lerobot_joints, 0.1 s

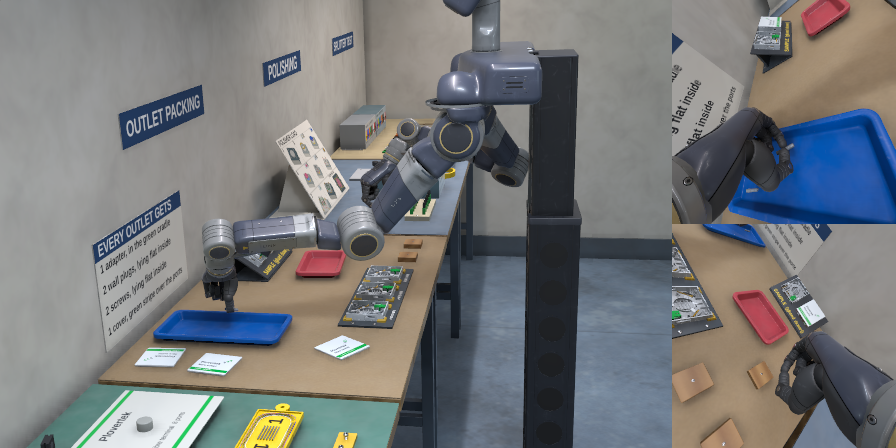R joints -65 -47 94 106 75 -77 -45, 347 -396 127, 0 0 -100, 87 49 0, 0, tips 17 39 106, 19 51 107, 6 43 69, -10 41 61, -21 40 55. L joints -1 47 29 46 16 -88 -89, 599 193 42, 0 0 -100, -37 93 0, 0, tips 17 -37 106, 19 -53 108, 6 -44 64, -10 -42 57, -22 -41 52. Torso joints 633. Base. Camera -10 1887 756, 20 -94 -28, -98 -19 -4
{"right_j1.pos": -65.2, "right_j2.pos": -47.3, "right_j3.pos": 94.4, "right_j4.pos": 106.3, "right_j5.pos": 74.7, "right_j6.pos": -76.9, "right_j7.pos": -44.5, "right_grip.pos": 0, "right_thumb_x.pos": 17.2, "right_thumb_y.pos": 39.2, "right_thumb_z.pos": 105.8, "right_index_x.pos": 19.2, "right_index_y.pos": 50.9, "right_index_z.pos": 107.4, "right_middle_x.pos": 6.4, "right_middle_y.pos": 43.2, "right_middle_z.pos": 68.5, "right_ring_x.pos": -9.6, "right_ring_y.pos": 41.4, "right_ring_z.pos": 60.9, "right_little_x.pos": -21.2, "right_little_y.pos": 40.4, "right_little_z.pos": 54.9, "left_j1.pos": -0.6, "left_j2.pos": 47.3, "left_j3.pos": 28.5, "left_j4.pos": 45.6, "left_j5.pos": 16.3, "left_j6.pos": -88.1, "left_j7.pos": -88.8, "left_grip.pos": 0, "left_thumb_x.pos": 17.4, "left_thumb_y.pos": -37.2, "left_thumb_z.pos": 105.8, "left_index_x.pos": 19.0, "left_index_y.pos": -52.9, "left_index_z.pos": 107.7, "left_middle_x.pos": 6.4, "left_middle_y.pos": -44.3, "left_middle_z.pos": 64.5, "left_ring_x.pos": -10.0, "left_ring_y.pos": -42.5, "left_ring_z.pos": 57.1, "left_little_x.pos": -21.8, "left_little_y.pos": -41.4, "left_little_z.pos": 51.7, "t1.pos": 632.5, "forward.pos": 0.0, "left.pos": 0.0, "turn_left.pos": 0.0}

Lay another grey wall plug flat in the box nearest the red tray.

{"right_j1.pos": -65.1, "right_j2.pos": -47.3, "right_j3.pos": 94.4, "right_j4.pos": 106.3, "right_j5.pos": 74.7, "right_j6.pos": -76.9, "right_j7.pos": -44.6, "right_grip.pos": 0, "right_thumb_x.pos": 17.5, "right_thumb_y.pos": 40.7, "right_thumb_z.pos": 105.0, "right_index_x.pos": 19.1, "right_index_y.pos": 49.1, "right_index_z.pos": 106.6, "right_middle_x.pos": 6.3, "right_middle_y.pos": 43.3, "right_middle_z.pos": 68.5, "right_ring_x.pos": -9.7, "right_ring_y.pos": 41.5, "right_ring_z.pos": 60.8, "right_little_x.pos": -20.8, "right_little_y.pos": 40.4, "right_little_z.pos": 54.7, "left_j1.pos": -6.9, "left_j2.pos": 41.3, "left_j3.pos": 28.5, "left_j4.pos": 56.9, "left_j5.pos": 18.0, "left_j6.pos": -93.2, "left_j7.pos": -84.8, "left_grip.pos": 0, "left_thumb_x.pos": 17.8, "left_thumb_y.pos": -40.8, "left_thumb_z.pos": 104.0, "left_index_x.pos": 20.0, "left_index_y.pos": -49.9, "left_index_z.pos": 105.5, "left_middle_x.pos": 6.4, "left_middle_y.pos": -44.4, "left_middle_z.pos": 64.5, "left_ring_x.pos": -10.1, "left_ring_y.pos": -42.7, "left_ring_z.pos": 57.1, "left_little_x.pos": -21.4, "left_little_y.pos": -41.5, "left_little_z.pos": 51.6, "t1.pos": 632.5, "forward.pos": 0.0, "left.pos": -0.1, "turn_left.pos": 0.0}
